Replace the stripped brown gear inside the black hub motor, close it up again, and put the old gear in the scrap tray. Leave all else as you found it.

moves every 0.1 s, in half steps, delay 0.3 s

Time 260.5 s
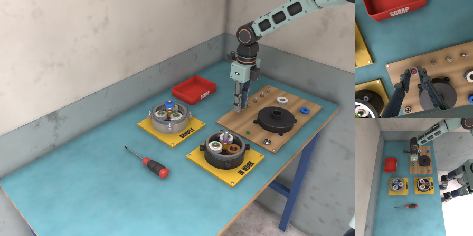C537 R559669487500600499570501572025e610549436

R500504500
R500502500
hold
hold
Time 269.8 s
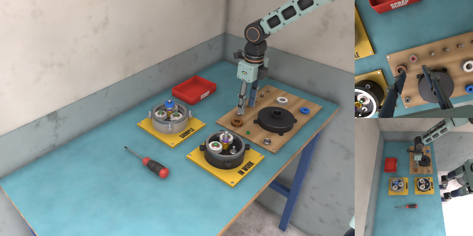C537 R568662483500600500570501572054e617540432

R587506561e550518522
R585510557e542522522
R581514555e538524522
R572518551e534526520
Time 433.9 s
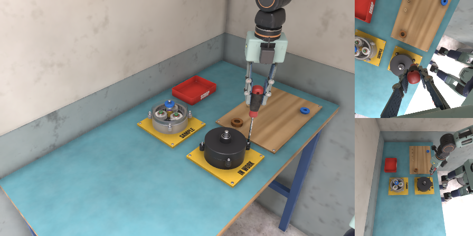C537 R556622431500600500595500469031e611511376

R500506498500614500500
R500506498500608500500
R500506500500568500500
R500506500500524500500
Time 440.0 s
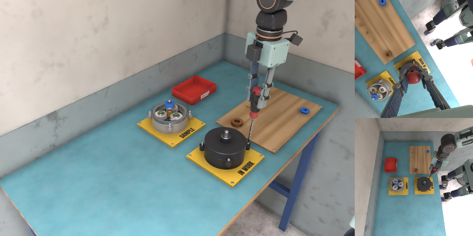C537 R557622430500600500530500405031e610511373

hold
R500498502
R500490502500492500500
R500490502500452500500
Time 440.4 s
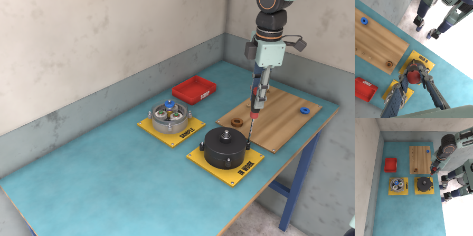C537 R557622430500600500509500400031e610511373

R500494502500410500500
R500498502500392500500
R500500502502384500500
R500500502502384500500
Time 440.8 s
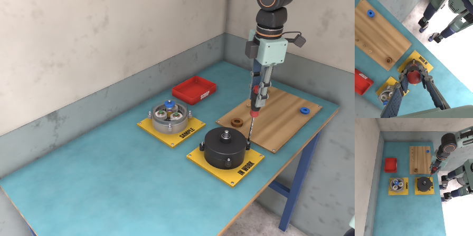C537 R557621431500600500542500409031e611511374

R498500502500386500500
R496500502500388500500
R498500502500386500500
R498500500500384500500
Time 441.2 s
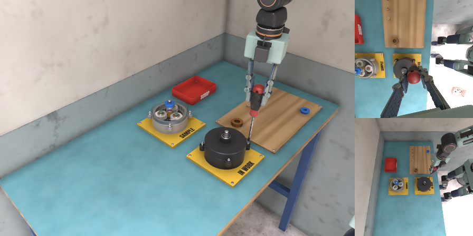C537 R556621431500600500596500472031e612511375

R496500500500384500500
R496500498502384500500
R498500498502386500500
R500498498500386500500
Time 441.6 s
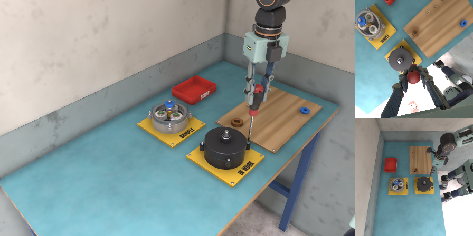C537 R556621431500600500584500554031e613511377

R498498498500386500500
R498500498500386500500
R498500496502384500500e500500498
R500500496502386500500
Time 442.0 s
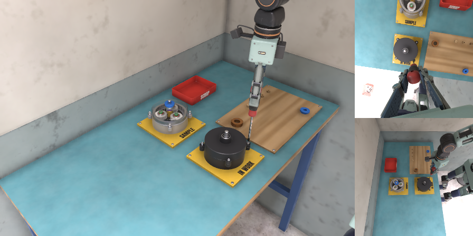C537 R555621431500600500515500599031e614511378

R500500496502386500500
R502500498500384500500
R502498498500386500500
R502498498502386500500
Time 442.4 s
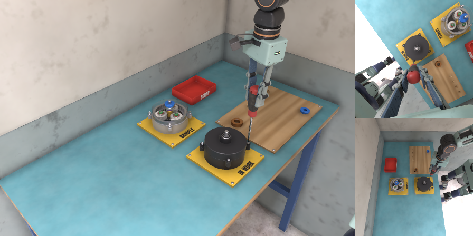C537 R555621430500600500434500575031e614510379

R504500498502394500500
R502500498500434500500
R500500500
R500502500500496500500
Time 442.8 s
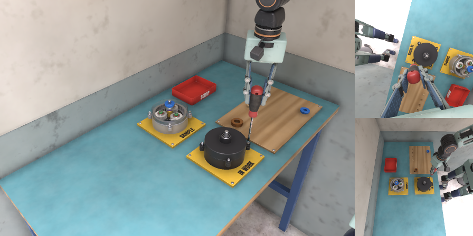C537 R556621430500600500400500502031e616510379

R500504500
R500508500
R500510500500508500500
R498508502500548500500
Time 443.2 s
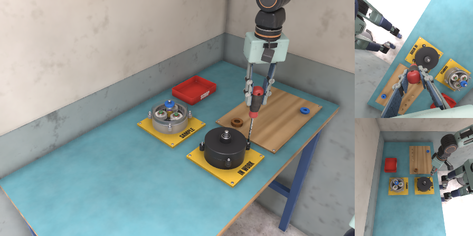C537 R556622429500600500400500491031e616510380

R498504502500590500500
R498506502498612500500
R498506502498614500500
R498506502500614500500
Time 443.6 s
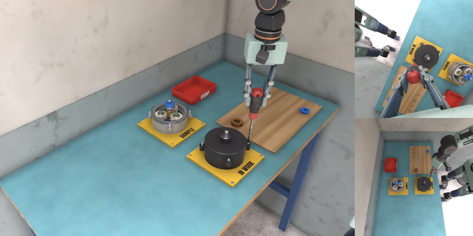C537 R555622430500600500403500525031e615510380

R498506502500616500500
R500506504498618500500
R500506504498616500500
R502506502500616500500
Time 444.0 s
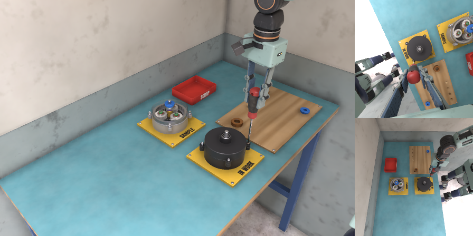C537 R555622430500600500455500589031e614511379

R502506502500616500500e492502488
R502506502500616500500
R502506502500616500500
R502506502500616500500
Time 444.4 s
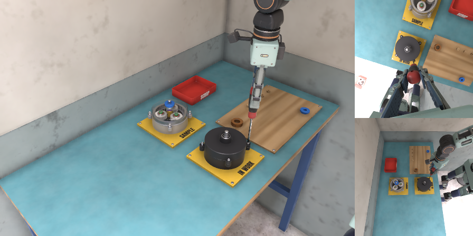C537 R555622431500600500538500592031e612511378

R504506502500616500500
R504506500500616500500
R504506498500616500500
R502506498500616500500
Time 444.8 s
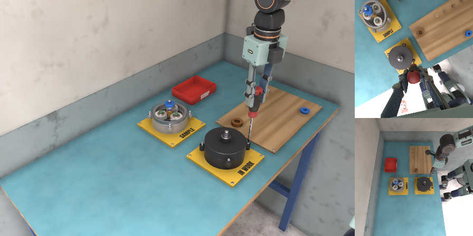C537 R556622431500600500595500532031e611511376

R502506498500616500500
R502506498500618500500
R502506498500616500500e488502486
R500506498498616500500
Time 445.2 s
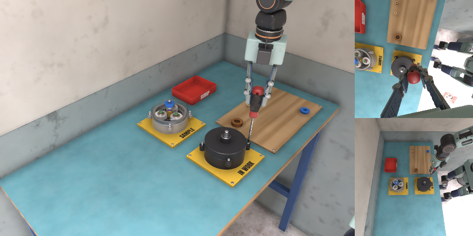C537 R557622431500600500586500449031e611511375

R498506498500608500500
R498506498500568500500
R500506500500526500500
hold
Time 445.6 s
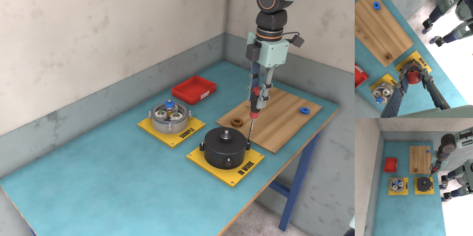C537 R557622430500600500520500402031e609511372

hold
R500498500
R500490500500492500500
R500490500500452500500
R500494502502410500500
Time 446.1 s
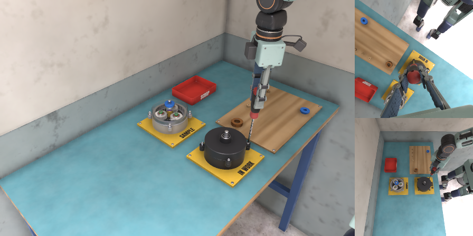C537 R557622430500600500509500400031e609511372

R500498504502392500500
R500500504500388500500
R498500502500386500500
R498500502500386500500
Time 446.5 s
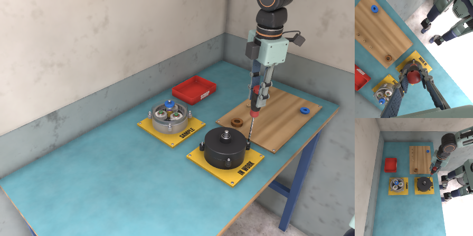C537 R557621431500600501551500414031e611511373

R498498502500386500500
R498500502500386500500
R498500500500384500500
R496500500502386500500
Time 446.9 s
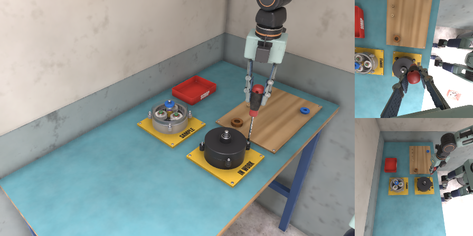C537 R556621431500600500598500482031e611511375

R496498498502386500500
R498500498500386500500
R498500498500386500500
R498500498500386500500
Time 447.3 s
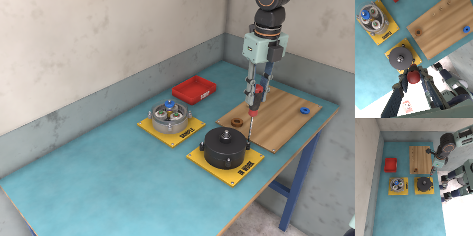C537 R556621431500600500577500563031e612511377

R498500496502388500500
R500500496502388500500
R500500496500386500500
R502498498500386500500
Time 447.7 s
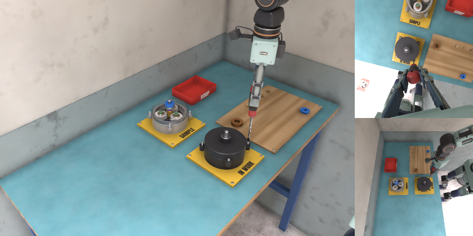C537 R555621431500600500503500600031e614511378

R502500498500386500500
R502500498502386500500
R502500498502386500500
R502498498500394500500
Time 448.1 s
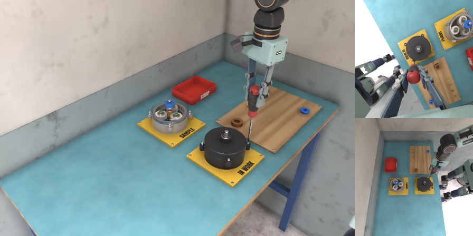C537 R555621430500600500426500568031e615511379

R502500498500432500500
hold
R500502500500496500500
R500502500
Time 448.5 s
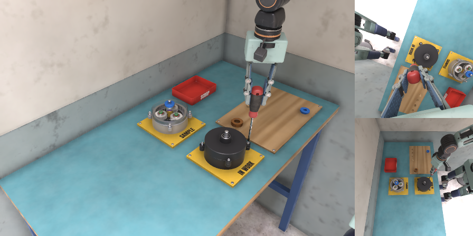C537 R556621430500600500400500496031e616510380

R500508500
R500510500500508500500
R498508502500548500500e488502496
R498504502500590500500
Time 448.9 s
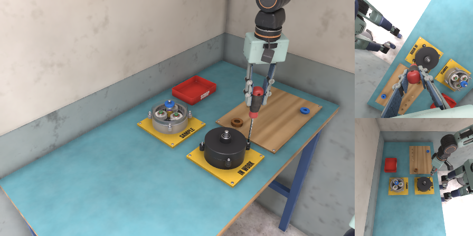C537 R556622429500600500400500491031e616510380

R496504502500612500500
R498504502500614500500
R498504504500616500500
R500504504500616500500
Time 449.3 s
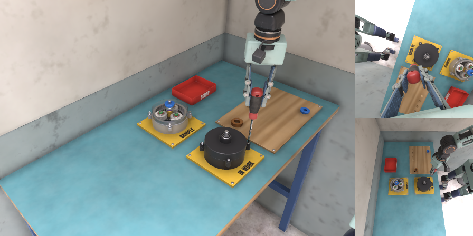C537 R555623430500600500406500535031e614511379

R500504504500614500500
R500504504500616500500
R502504504500618500500
R502504504500616500500
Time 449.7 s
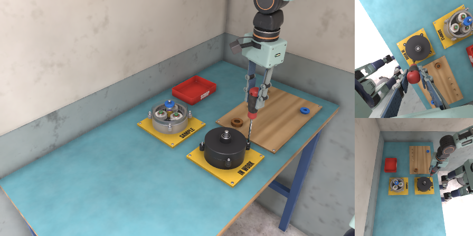C537 R555623430500600500464500593031e613511378

R502504502500616500500
R502504502500616500500
R504504502500618500500e490500488
R504504500500614500500
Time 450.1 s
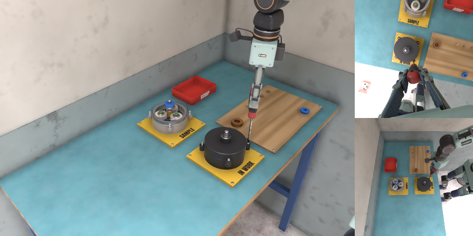C537 R555623431500600500547500588031e612511377

R502504500500616500500
R502504500500616500500
R502504500498616500500
R502506498500616500500
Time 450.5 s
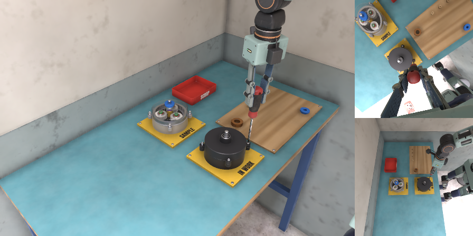C537 R556623431500600500598500522031e610511375

R502506496500616500500
R502506496500616500500
R500506498498616500500
R500506498498608500500e486504486
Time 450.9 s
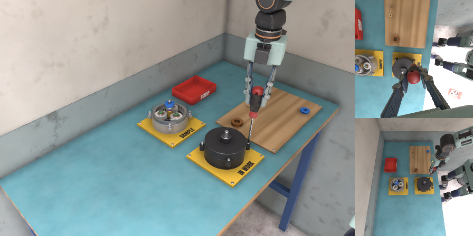C537 R557623431500600500580500440031e609511374

R500506498500570500500
hold
hold
hold
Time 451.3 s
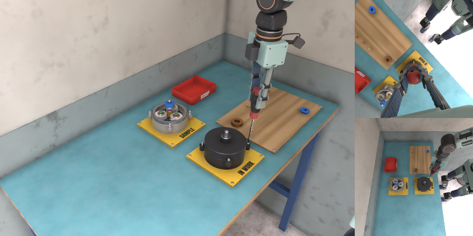C537 R557623431500600500514500401031e608512371

R500498500
R500490500500494500500
R500490502500454500500
R500494504500410500500
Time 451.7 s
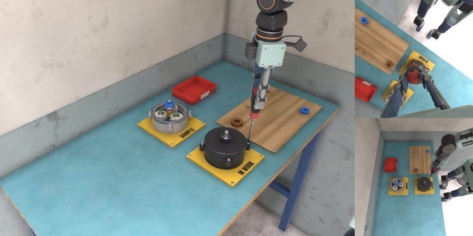C537 R557623430500600500509500400031e608511371

R498498504500388500500
R498500502500386500500
R498500502502386500500
R498500502502386500500
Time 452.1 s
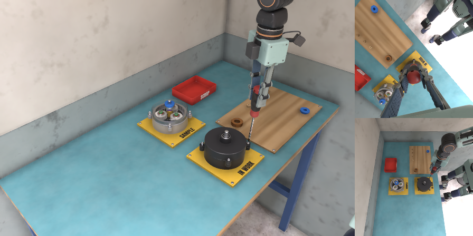C537 R557621431500600500552500414031e609511373

R498500500500388500500
R498498502500386500500
R498498500500384500500
R496500500500384500500
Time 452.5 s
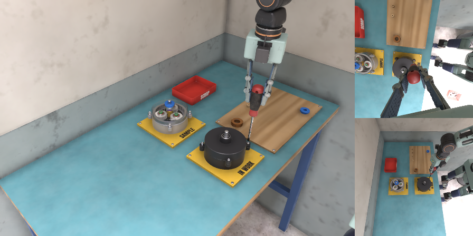C537 R556621431500600500598500482031e611511375

R496500498500386500500
R498500498500384500500
R498498498502386500500
R498500498502386500500
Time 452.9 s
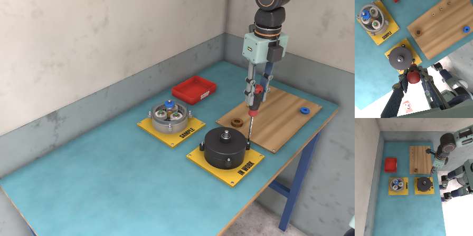C537 R556621431500600500578500563031e612511377

R498500496500386500500
R500500496500384500500
R500500496500386500500
R502500496500386500500
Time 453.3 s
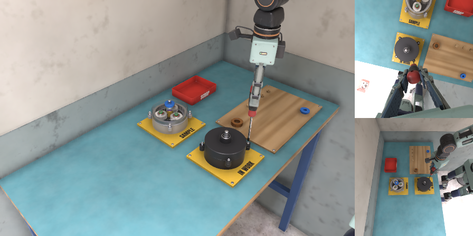C537 R555621431500600500503500600031e613511378

R502500498500384500500
R502500498502384500500
R502500498502386500500
R502498498500394500500
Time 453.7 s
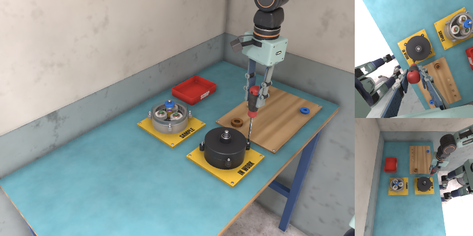C537 R555621430500600500427500568031e614511379

R502498500500434500500
R502500500500476500500
R500502498
R500504500e494500494
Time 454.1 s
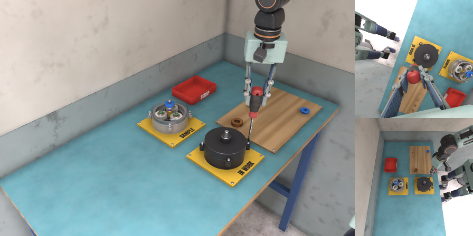C537 R556621430500600500400500496031e616510380

R500508500500500500500
R500510500500508500500
R498508502500548500500
R498504502500590500500
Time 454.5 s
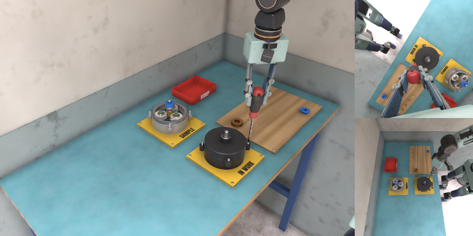C537 R556622430500600500400500491031e615510379

R496504502500610500500
R498504502500616500500
R498504502500614500500
R500504504500616500500
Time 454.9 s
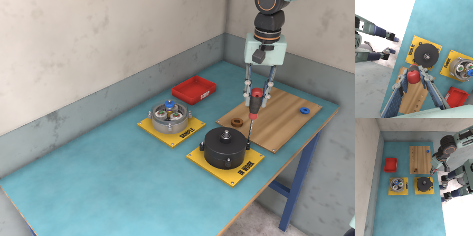C537 R555623430500600500407500535031e614511379

R500504504498614500500
R500504504498616500500
R500504502500616500500
R502504502500614500500
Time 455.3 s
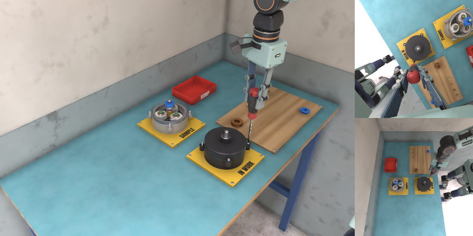C537 R555623430500600500465500594031e612511378

R502504502500616500500
R502504502500614500500e490502488
R502504502500614500500
R504504502500618500500
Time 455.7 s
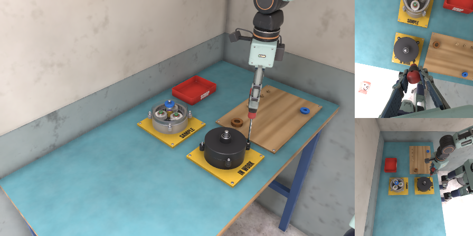C537 R555623431500600500548500588031e611511377

R504504500500616500500
R504506500500618500500
R502506498500616500500
R502506498500614500500
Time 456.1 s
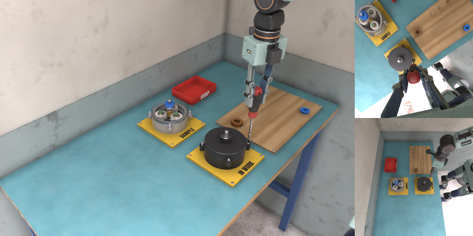C537 R556623431500600500598500521031e610511375

R502506498500616500500
R502506498498616500500e486502486
R500506498498614500500
R498506498500610500500
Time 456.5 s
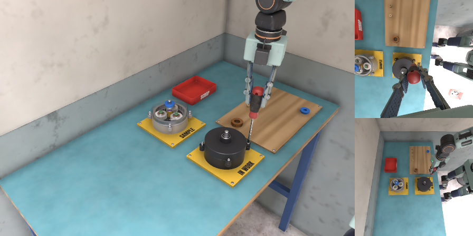C537 R557623431500600500580500440031e609511373

R498506498500568500500
R500506500500528500500
hold
hold
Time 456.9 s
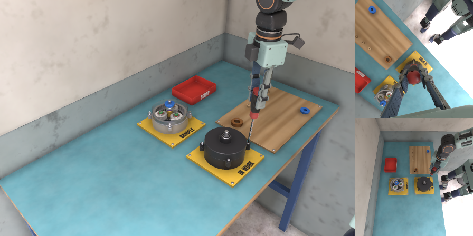C537 R557623430500600500514500401031e606512371

R500498500
R500490500500492500500
R500490500502452500500
R500494502502410500500
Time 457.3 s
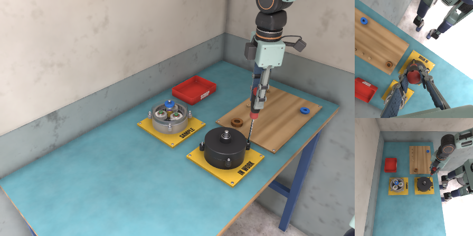C537 R557623430500600500509500400031e607512371

R500498504500390500500
R498500504500386500500
R498500502500386500500
R498500502500384500500
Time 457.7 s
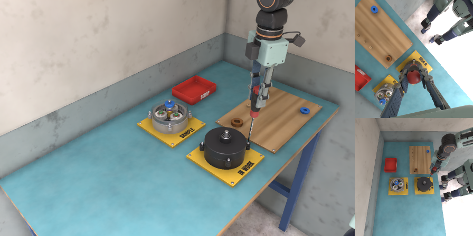C537 R557621431500600501551500414031e609511372

R498498502500386500500
R498500500500386500500
R498500500500386500500
R496500500502386500500
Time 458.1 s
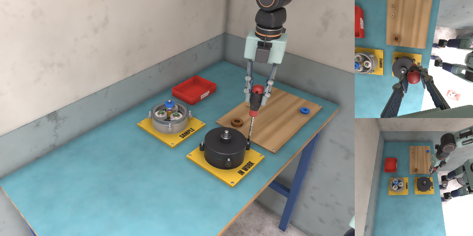C537 R556621431500600500598500482031e610511374

R496498498500386500500
R498498498500386500500
R498500498500388500500
R498500496500388500500
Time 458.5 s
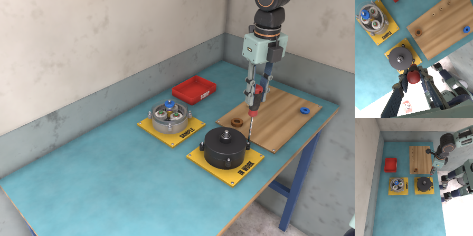C537 R555621431500600500578500563031e611511376

R498500496500386500500
R500500496502384500500
R500500498502384500500e504500498
R500500496500384500500
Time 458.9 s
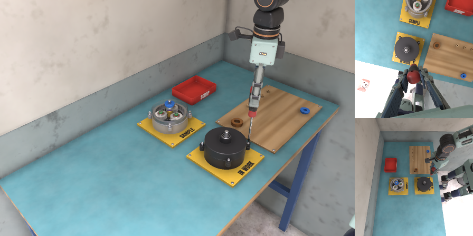C537 R555621431500600499504501600031e613511378

R502500496500384500500
R504500498500386500500
R504498498500386500500
R502498498500396500500
